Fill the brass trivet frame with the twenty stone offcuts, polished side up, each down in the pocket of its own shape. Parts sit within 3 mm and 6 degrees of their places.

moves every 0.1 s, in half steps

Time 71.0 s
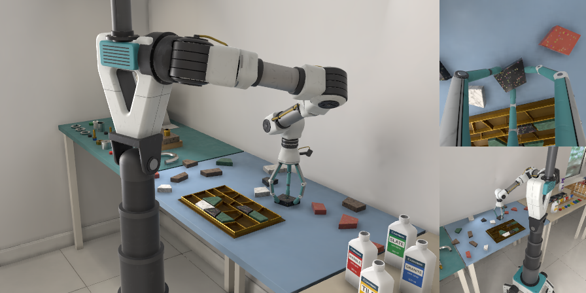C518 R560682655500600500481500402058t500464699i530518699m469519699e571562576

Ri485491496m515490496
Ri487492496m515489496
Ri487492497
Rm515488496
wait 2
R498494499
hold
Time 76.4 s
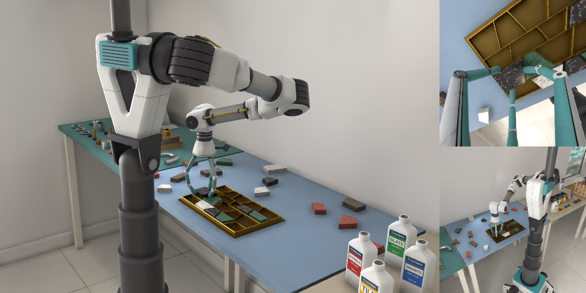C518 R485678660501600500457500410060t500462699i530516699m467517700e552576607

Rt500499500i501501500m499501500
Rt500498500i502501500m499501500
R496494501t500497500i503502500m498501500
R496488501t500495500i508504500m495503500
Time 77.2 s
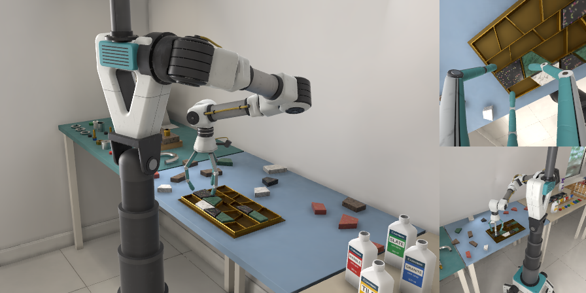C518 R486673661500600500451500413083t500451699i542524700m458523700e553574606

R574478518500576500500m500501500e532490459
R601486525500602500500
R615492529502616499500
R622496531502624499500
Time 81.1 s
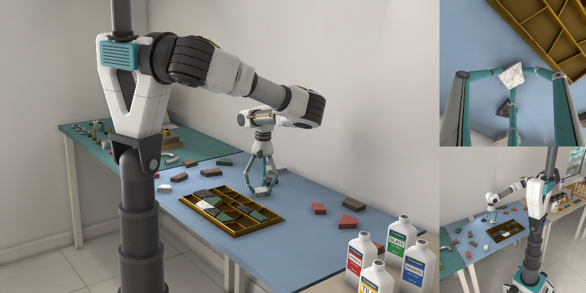C518 R538682674500600500427500568050t500468698i526516699m473517699e560581590

Rm515487496
hold
hold
R498480501
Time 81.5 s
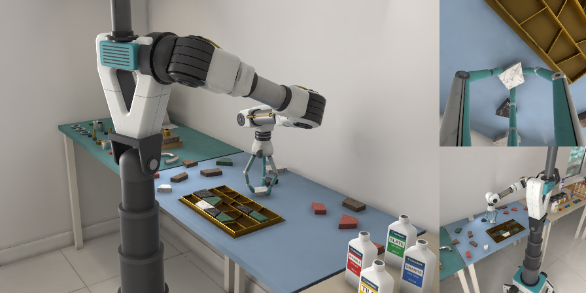C518 R538682674500600500427500568050t500468699i526516699m472516699e560581590

R498462501500498500500i487491497m516487495
R494444500502492499500
R485438500500480500500
R465446500500454500500
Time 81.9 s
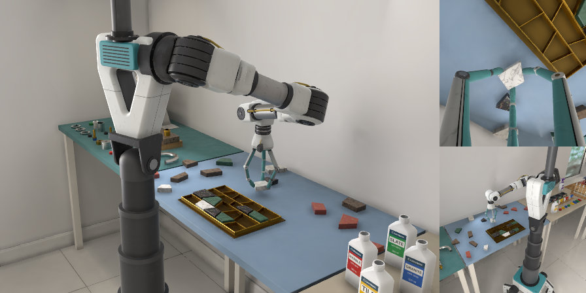C518 R538674675500600500424500565050t500468699i526516699m472516699e562578589

R445456504499426498500e504470520
R426476503499400498500e496474530
R418486505500384500500
R414496504498376501500
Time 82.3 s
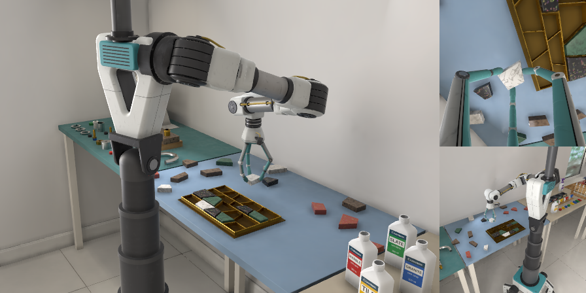C518 R527669675500600500402500519050t500468699i526516699m472516699e562573593

R414498504498374501500
R411500503500374500500
R411504503500376500500e478484546
R418508503500382500500
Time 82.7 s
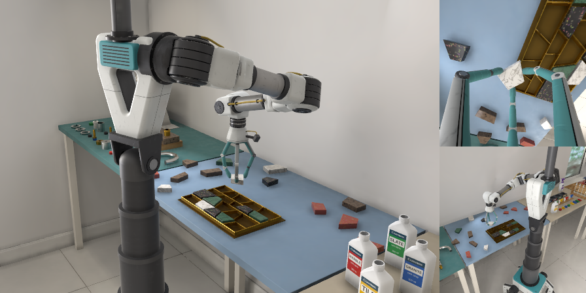C518 R515670676500600500410500456050t500468699i526516699m472516699e558572600

R424512505500394500500
R445514504500422500500
R465514502500450500500
R483512499500476500500
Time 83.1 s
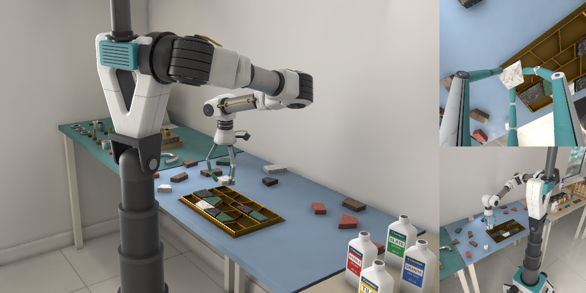C518 R503672677500600500451500413050t500468699i526516699m472516699e554570607

R493510498500490500500
Ri488491496m516486495
hold
hold
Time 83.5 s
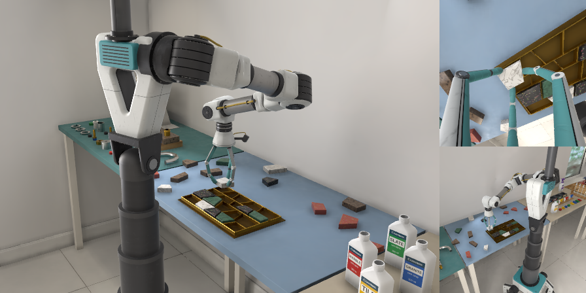C518 R502674677500600500455500411050t500468699i526515699m472516699e554571607

hold
R498502499500498500500
R498506499500496500500
R498510499
R496510501t499513498i489491497
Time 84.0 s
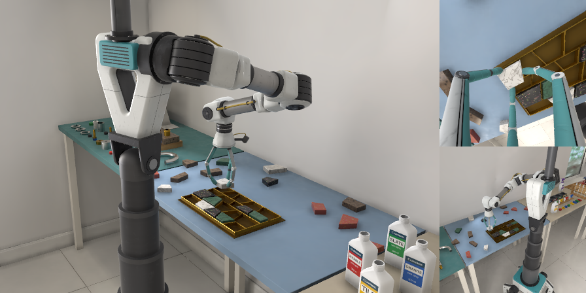C518 R502675677500600500456500410050t500467699i526515699m472515699e554572607

R496510501
R496510499
R498510499
R498510499
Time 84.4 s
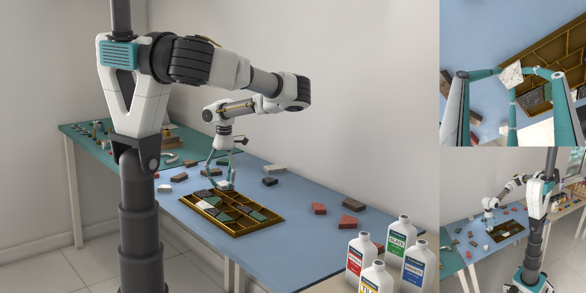C518 R502677677500600500457500410050t500467699i526514699m473515699e553573607

R498510499
R498508499t499514497i489493497
R498506499
hold
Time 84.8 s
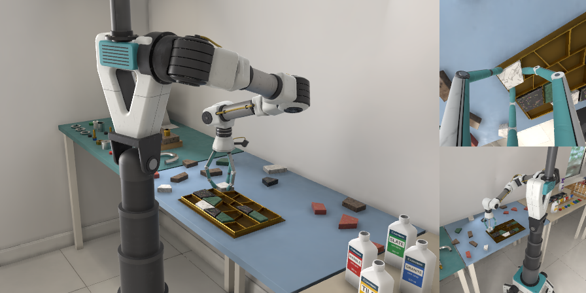C518 R502679676500600500456500410050t500467699i526515699m472515699e553574607

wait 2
R498500501t499511498i493494498m512490496
Rt500504499i498498499m504497499
Rt500499500i501500500m499500500
Rt500499500i501500500m499500500
